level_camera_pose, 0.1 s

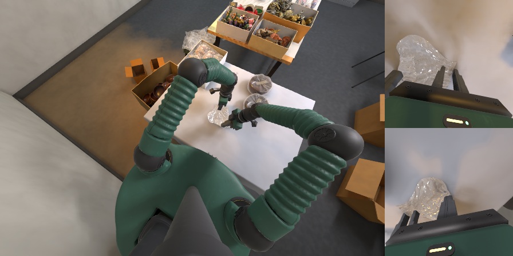R 201 769 318, -42 90 8, -20 0 -98, 0. L 190 773 459, 0 100 0, 20 0 98, 24. Camera 787, 0 93 36, 100 0 0
R550692329458590508480500402000 L547693365500600500520500598024

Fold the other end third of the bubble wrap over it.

R550693329458590508480499402005 L547694363500600500520500598017
